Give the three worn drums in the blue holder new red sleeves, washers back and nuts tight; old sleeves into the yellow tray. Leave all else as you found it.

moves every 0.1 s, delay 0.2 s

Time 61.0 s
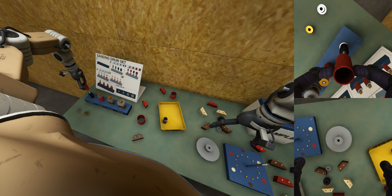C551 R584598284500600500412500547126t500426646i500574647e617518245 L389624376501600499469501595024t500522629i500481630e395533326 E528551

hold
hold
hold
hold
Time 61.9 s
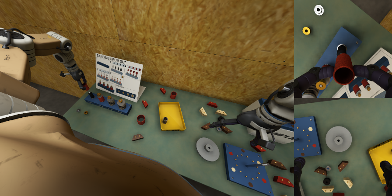C551 R583598284500600500412500547126t500426646i500574647e617518245 L389625377500600500470500595024t500522629i500481630e396534326 E528551

L504515495
L503518495e503516503
L502516497e505517503
L500512497
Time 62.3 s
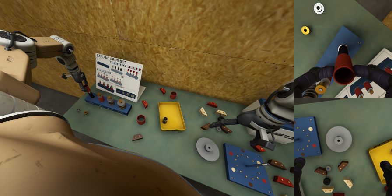C551 R583598284500600500412500547126t500426646i500574647e617518245 L389629376500600500470500595024t500522629i500481630e396536326 E528551

L501507498
L501504498
L501505498
L500509498
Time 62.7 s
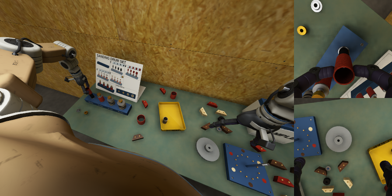C551 R583598284500600500412500547126t500426646i500574647e617518245 L390635376500600500470500595024t500522629i500481630e397541327 E528551

L500513498
L501515498
L501517498
L501515498
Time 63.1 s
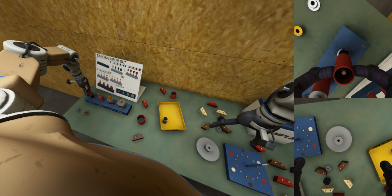C551 R583598284500600500412500547126t500426646i500574647e617518245 L390640376500600500470500595024t500522629i500481630e398543328 E528551

L501512498
L501506498
hold
hold
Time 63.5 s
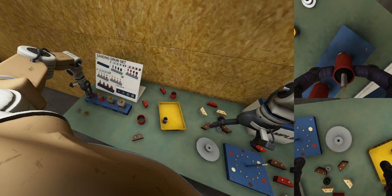C551 R583598284500600500412500547126t500426646i500574647e617518245 L390647376500600500470500595024t500522629i500481630e401548329 E528551

Lt500496499i500507497
Lt500499500i500503499
Lt500501500i500499500
Lt500503500i500497500
Lt500505500i500495500
Lt500508500i500491500
Lt500505500
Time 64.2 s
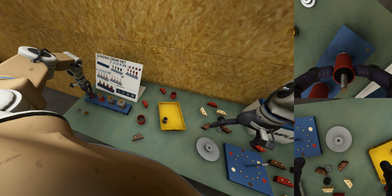C551 R583598284500600500412500547126t500426646i500574647e617518245 L390647376500600500470500595028t500524630i500479630e401549329 E528551

Lt500502500i500496500
L500496497t500499500i500501500
L500487497
L500476498t500497500
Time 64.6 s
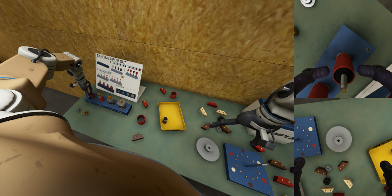C551 R583598284500600500412500547126t500426646i500574647e617518245 L390647376500600500470500595043t500530630i500471630e401549329 E528551

L501467498
L500464496
L496471491
L489480485
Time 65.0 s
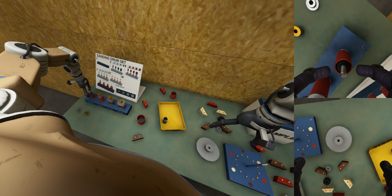C551 R583598284500600500412500547126t500426646i500574647e617518245 L389641376500600500470500595039t500528630i500473630e398543327 E528551

L480490475
L472495467
L469498463
L468501461
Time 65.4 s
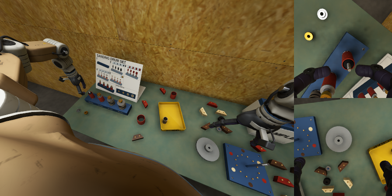C551 R583598284500600500412500547126t500426646i500574647e617518245 L384630370500600500470500595037t500527630i500473630e388538320 E528551

L472508466
L478517473
L486530482
L492539489
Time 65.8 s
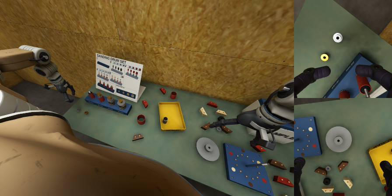C551 R584598284500600500412500547126t500426646i500574647e617518245 L373631357500600500470500595037t500527630i500473630e377539307 E528551

L497538495
L499533497
L501525498
L501516498
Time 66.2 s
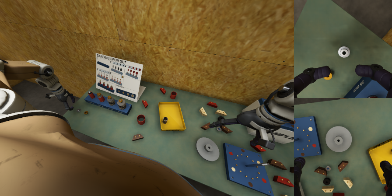C551 R584598284500600500412500547126t500426646i500574647e617518245 L367647351500600499470501595037t500527630i500473630e379542309 E528551

L501507499
hold
hold
hold
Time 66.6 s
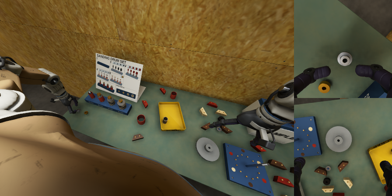C551 R584598284500600500412500547126t500426646i500574647e617518245 L367656350500600499470501595037t500527630i500473630e382545313 E528551

hold
hold
L500498499
hold
L500498499
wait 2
L500504499
L500511499
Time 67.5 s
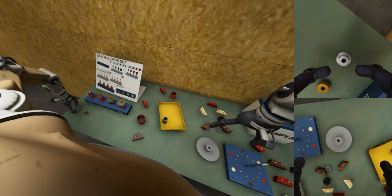C551 R584598284500600500412500547126t500426646i500574647e617518245 L367656351500600500470500595037t500527630i500473630e382546313 E528551

L499514499
L500513499e507516504
L500510498
L500507497
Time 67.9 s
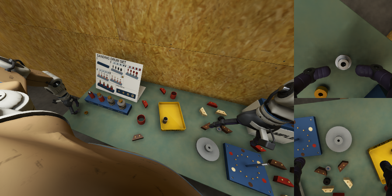C551 R584598284500600500412500547126t500426646i500574647e617518245 L366659351500600500470500595037t500527630i500473630e385549315 E528551

hold
L501499499
hold
Lt500496500i500505500
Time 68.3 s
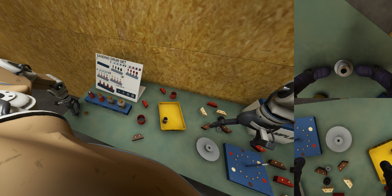C551 R584598284500600500412500547126t500426646i500574647e617518245 L366664351500600500470500595037t500527630i500473630e386552315 E528551

hold
hold
Lt500498500i500504500
Lt500498501i500504501
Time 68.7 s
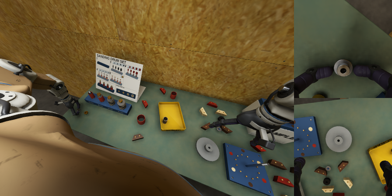C551 R584598284500600500412500547126t500426646i500574647e617518245 L366664351500600500470500595030t500524630i500477630e386553315 E528551

Lt500498501i500504501
Lt500497500i500505500
Lt500500499i500501499
Lt500498499i500504498
Lt500498498i500505497
Lt500497499i500506498
hold
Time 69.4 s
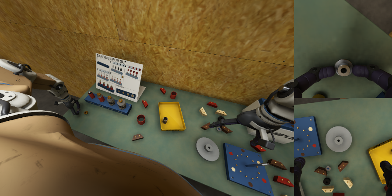C551 R584598284500600500412500547126t500426646i500574647e617518245 L366664351500600500470500595024t500522629i500481630e386552315 E528551

hold
L500498499
L500497499
L500496499
L501495498t500495498i500507497
L501494498
L501492498t500494497i500508496
L501486498
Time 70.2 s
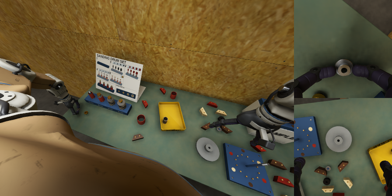C551 R584598284500600500412500547126t500426646i500574647e617518245 L366663351500600500470500595024t500522630i500482630e385552315 E528551

L500479499
L500469499
L501460499
L502452499
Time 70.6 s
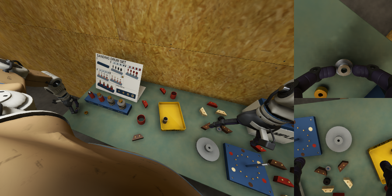C551 R584598284500600500412500547126t500426646i500574647e617518245 L366658351500600500470500595024t500522630i500482630e383548313 E528551

L503450500
L507453505
L514458512
L522467521
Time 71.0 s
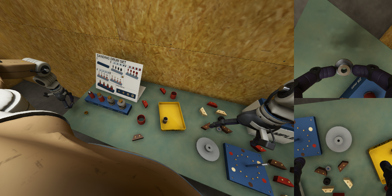C551 R584598284500600500412500547126t500426646i500574647e617518245 L367640352500600501470499595023t500522630i500482630e376540306 E528551

L528478528
L533487532
L533494532
L529497529
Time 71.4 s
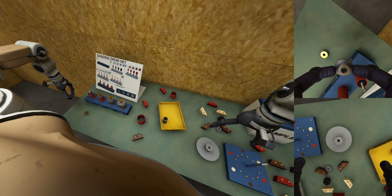C551 R584598284500600500412500547126t500426646i500574647e617518245 L375626361500600500470500595023t500522630i500482630e379538310 E528551

L524498523
L518498516
L512498510
L507498505
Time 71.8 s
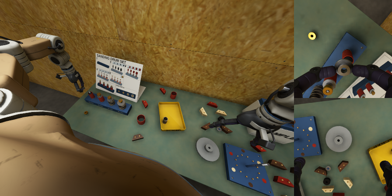C551 R584598284500600500412500547126t500426646i500574647e617518245 L387625373500600499470501595023t500522630i500482630e391539323 E528551

hold
hold
hold
hold
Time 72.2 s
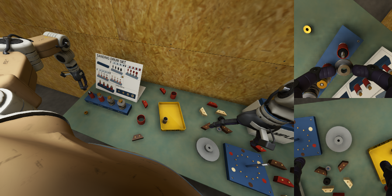C551 R583598284500600500412500547126t500426646i500574647e617518245 L390625377500600500470500595024t500522630i500482630e396540326 E528551

L501498497
hold
L501498496
hold
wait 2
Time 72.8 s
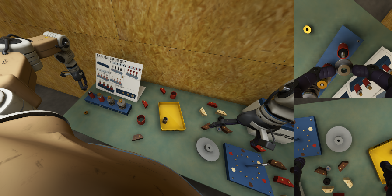C551 R583598284500600500412500547126t500426646i500574647e617518245 L390625376500600500470500595024t500522630i500482630e395539326 E528551

L500507497
L500516497
L500519497
L501516498
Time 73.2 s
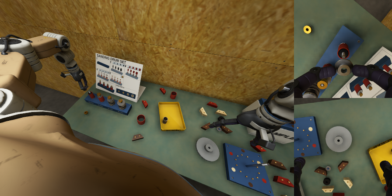C551 R583598284500600500412500547126t500426646i500574647e617518245 L390626376500600500470500595024t500522630i500482630e395540326 E528551

L501511498
L501506498
L501504498
L501504497
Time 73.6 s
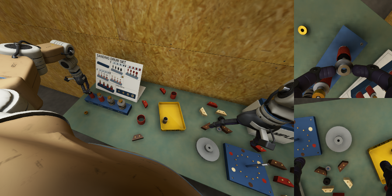C551 R583598284500600500412500547126t500426646i500574647e617518245 L390634376500600499470500595024t500522630i500482630e397544326 E528551

hold
L500499498
hold
hold
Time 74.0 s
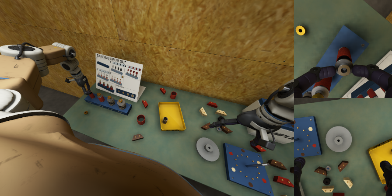C551 R583598284500600500412500547126t500426646i500574647e617518245 L390636376500600500470500595024t500522630i500482630e397545327 E528551

L501503497
L501508497
L501509498
L501506498
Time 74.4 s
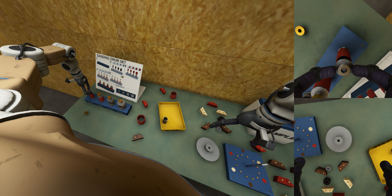C551 R583598284500600500412500547126t500426646i500574647e617518245 L390637376500600500470500595024t500522630i500482630e397545327 E528551

hold
L501499498
hold
hold
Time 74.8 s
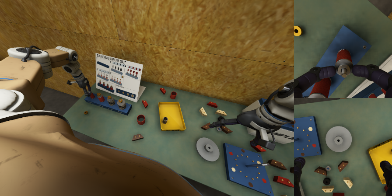C551 R583598284500600500412500547126t500426646i500574647e617518245 L390641376500600500470500595024t500522630i500482630e399548327 E528551

Lt500495498i500507497
Lt500498499i500502499
Lt500501500i500499500
Lt500504500i500497500
Lt500506500i500494500
Li500492500
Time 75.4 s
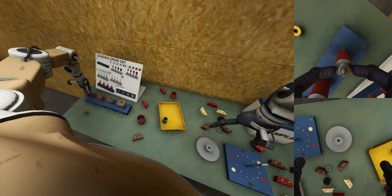C551 R583598284500600500412500547126t500426646i500574647e617518245 L390641376500600500470500595024t500522630i500481630e399548327 E528551

hold
hold
hold
hold
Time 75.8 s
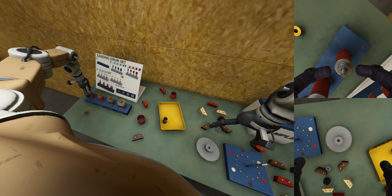C551 R583598284500600500412500547126t500426646i500574647e617518245 L390641376500600500470500595038t500528630i500473631e399548327 E528551

L501496497
L501487497
L501477497
L500474493
L499477486
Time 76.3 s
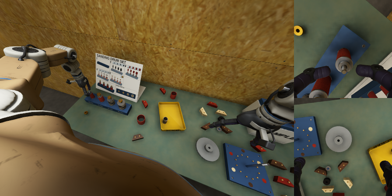C551 R583598284500600500412500547126t500426646i500574647e617518245 L390638376500600500470500595038t500528630i500473631e398546327 E528551

L497485474
L495493463
L493497454
L493500450
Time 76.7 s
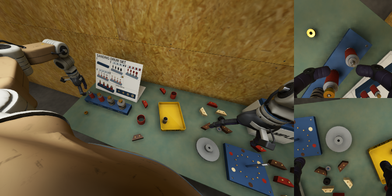C551 R583598284500600500412500547126t500426646i500574647e617518245 L389631371500600500470500595038t500528630i500473631e389541320 E528551

L494508453
L495517461
L496528474
L498537484
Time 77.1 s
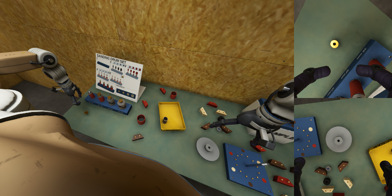C551 R584598284500600500412500547126t500426646i500574647e617518245 L386633350499600500470499595038t500528630i500473631e376538305 E528551

L499538492
L500534496
L501523498
L501516498
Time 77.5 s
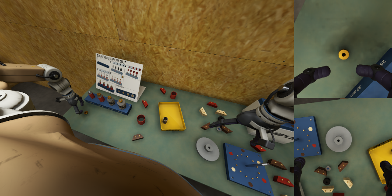C551 R584598284500600500412500547126t500426646i500574647e617518245 L385649344500600499470501595038t500528630i500473631e376540305 E528551

L500507499
hold
hold
hold
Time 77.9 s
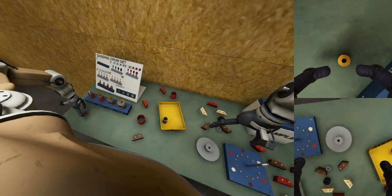C551 R584598284500600500412500547126t500426646i500574647e617518245 L385655344500600500470500595038t500528630i500473631e378543308 E528551

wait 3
L500498500
hold
L501498499
hold
L500499498
L500505498
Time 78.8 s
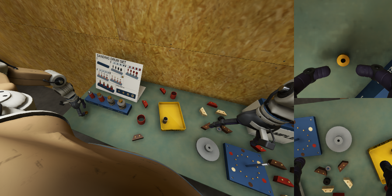C551 R584598284500600500412500547126t500426646i500574647e617518245 L385655345500600500470500595038t500528630i500473631e378543308 E528551

L499511498
L500514499
L500514499
L500511499
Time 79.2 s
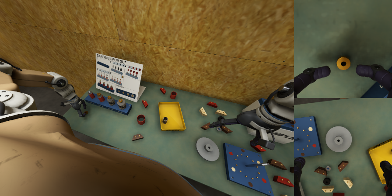C551 R584598284500600500412500547126t500426646i500574647e617518245 L384658345500600500470500595038t500528630i500473631e379545309 E528551

L500508498
hold
hold
hold
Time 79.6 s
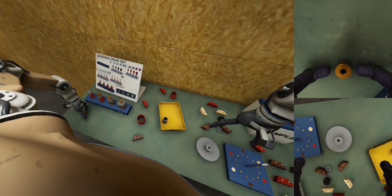C551 R584598284500600500412500547126t500426646i500574647e617518245 L384664345500600500470500595038t500528630i500473631e381548312 E528551

Lt500493500i500505500
hold
Li500505500
Li500505500
Lt500499500i500505500
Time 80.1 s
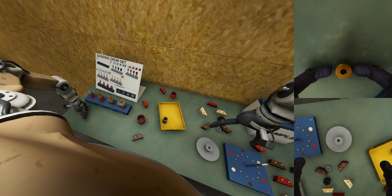C551 R584598284500600500412500547126t500426646i500574647e617518245 L384664345500600500470500595030t500523630i500476631e381548312 E528551

Lt500498500i500505500
Lt500500501i500500499
Lt500500499i500503498
Lt500497497i500507496
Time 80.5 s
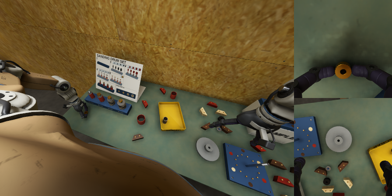C551 R584598284500600500412500547126t500426646i500574647e617518245 L384664345500600500470500595023t500521630i500481631e381548312 E528551

Lt500495497i500510496
hold
Lt500494498i500509497
Lt500493498
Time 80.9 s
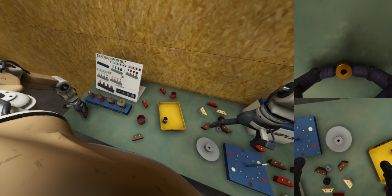C551 R584598284500600500412500547126t500426646i500574647e617518245 L384664345500600500470500595021t500521629i500483629e382548312 E528551

hold
Li500509496
L500497499
L500489499
L501479499
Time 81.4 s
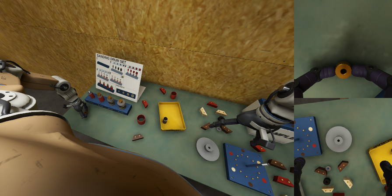C551 R584598284500600500412500547126t500426646i500574647e617518245 L384664345500600500470500595020t500520630i500483630e381548312 E528551

L500469498
L500463498
L500466499500497500500
L501474499500494500500
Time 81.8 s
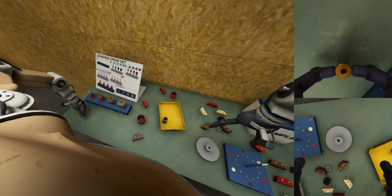C551 R584598284500600500412500547126t500426646i500574647e617518245 L384656345500600500470500595020t500520630i500483630e378544308 E528551

L501480499499489499500
L501482499499484499500
L501483500500482500500
L500483501500481500500
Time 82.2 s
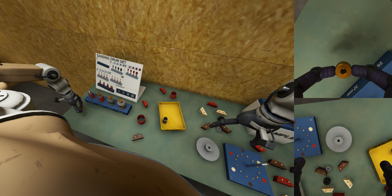C551 R584598284500600500412500547126t500426646i500574647e617518245 L384645345500600500461500592020t500520630i500483630e375539303 E528551

L501483503500481500500
L501483503500481500500
L502484505500482500500
L502485507500482500500
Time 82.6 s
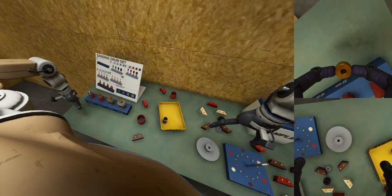C551 R584598284500600500412500547126t500426646i500574647e617518245 L384639346500600500440500580020t500520630i500483630e374538302 E528551

L502487508499481500500
L503488509500482500500
L503489511500482500500
L503490512500482500500
